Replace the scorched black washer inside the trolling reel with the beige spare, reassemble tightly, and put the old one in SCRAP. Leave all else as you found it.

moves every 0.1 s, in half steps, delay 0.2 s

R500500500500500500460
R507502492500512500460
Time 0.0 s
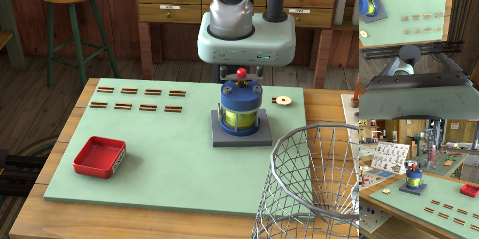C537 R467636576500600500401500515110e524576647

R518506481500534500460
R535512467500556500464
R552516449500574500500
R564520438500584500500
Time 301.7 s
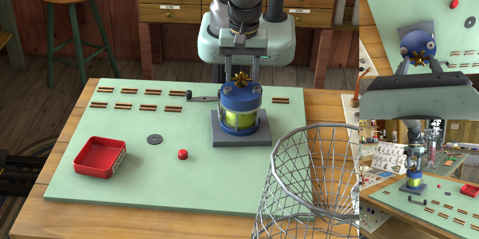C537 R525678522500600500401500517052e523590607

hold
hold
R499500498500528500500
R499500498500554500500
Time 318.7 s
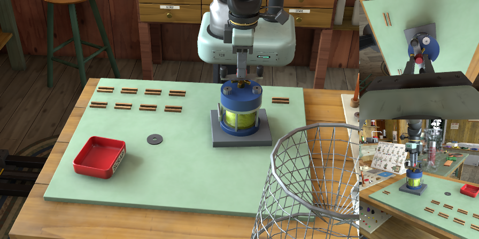C537 R525673522500600500478500402022e513590608

R502504499500606500500
R500504500500608500500
R500502500500608500500
R502502499500606500500
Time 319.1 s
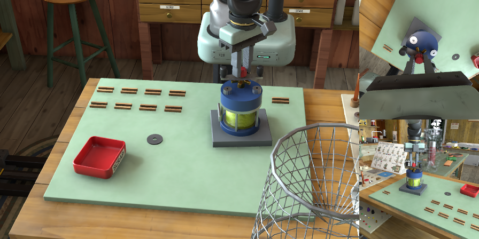C537 R525673522500600500414500448022e518589609

R502502499500606500500
R500502500500608500500e512500499
R499502498500608500500
R499502498500608500500
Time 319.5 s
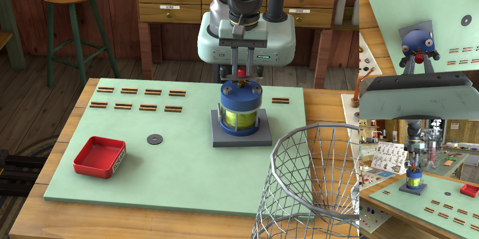C537 R525673522500600500403500525022e523589609

R499502498500608500500
R500502500500606500500
R500502500500606500500
R500502500500608500500
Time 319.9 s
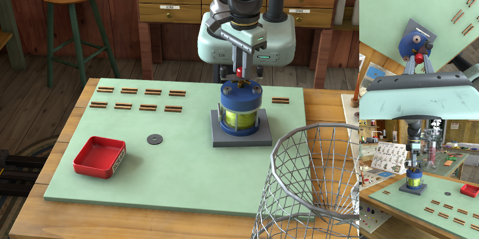C537 R525673522500600500461500592022e527589608

R500502500500606500500
R500502500500606500500
R500502500500606500500
R500502500500604500500
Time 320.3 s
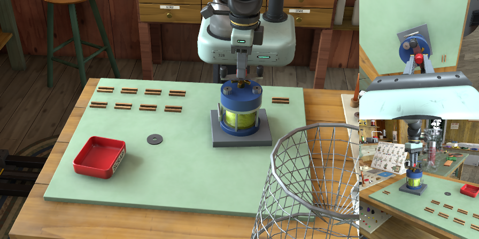C537 R525673522500600500540500592022e531589608

R500502500500598500500
R500502500500562500500
hold
hold
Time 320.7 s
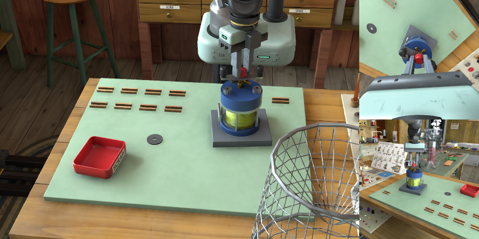C537 R525673522500600500587500550022e534589608

R500502500500500500500
hold
R500502500500498500510
R500502500500498500509
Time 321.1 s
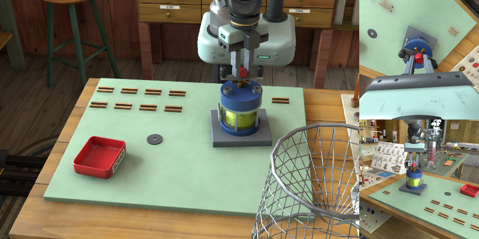C537 R525673522500600500589500546022e535589608

R500500500
hold
R500498500500492500500
R500500500500452500500
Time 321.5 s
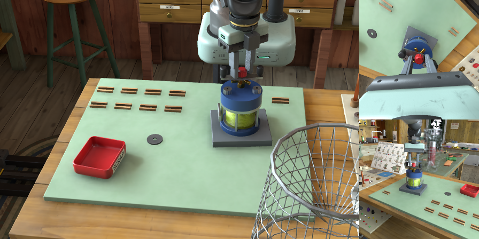C537 R525673522500600500588500547031e535589608

R500500500500412500500
R500500500500394500500
R500500500500388500500
R500500500500388500500
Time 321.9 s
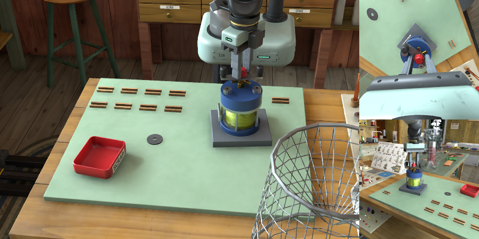C537 R525673522500600500550500586031e532589608

R500500500500390500500
R500500500500390500500
R500500500500390500500
R500500500500388500500e473500500
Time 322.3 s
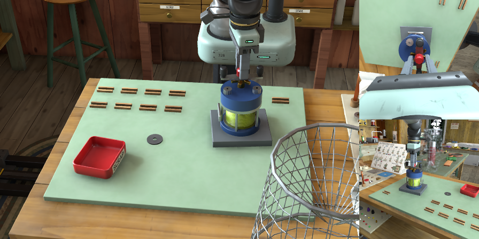C537 R525673522500600500479500598031e529589608

R500500500500388500500
R497502500500390500500
R500502500501390502500
R500500500501390502500
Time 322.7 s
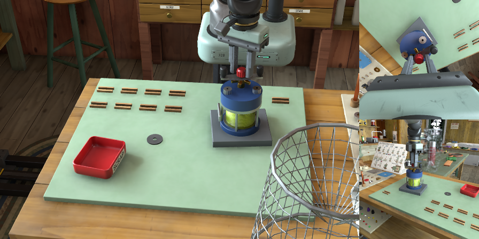C537 R525673522500600500412500548031e524588609

R500498500500390500500
R500500500502388499500
R500502500500388500500
R500500500500390500500
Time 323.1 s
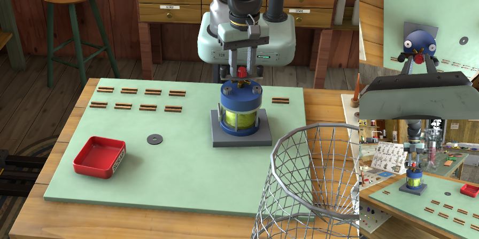C537 R525673522500600500410500457031e519589608

R501500502500390500500
R500500500500390500500
R500500500500390500500
R500500500500388500500
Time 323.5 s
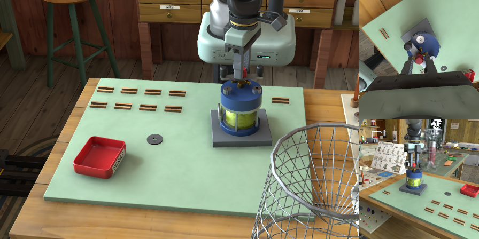C537 R525674522500600500462500407031e515590608

R500500500500388500500
R500500500500390500500e468510497
R500500500500390500500
R500500500500390500500
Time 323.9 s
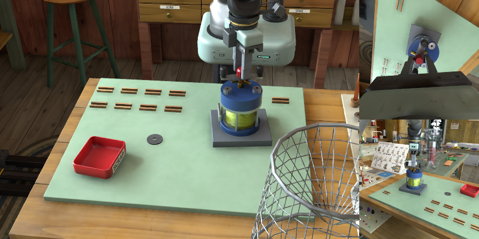C537 R525673522500600500545500411031e510591608

R500500500500398500500
R500500500500436500500
R500502500500478500500
hold
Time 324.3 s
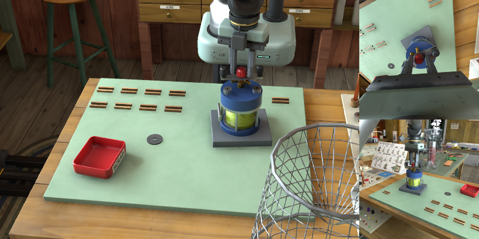C537 R525673522500600500594500467031e504594607

hold
R500500500500500500468
hold
hold
hold
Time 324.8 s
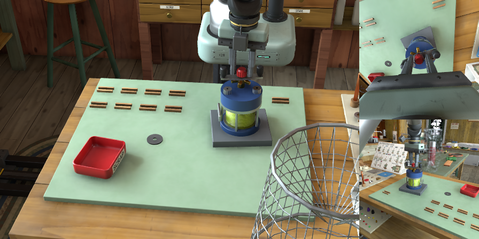C537 R525674522500600500596500471023e503594607

R500500500500508500500
R500500500500544500500
R500500500500582500500
R500500500500600500500
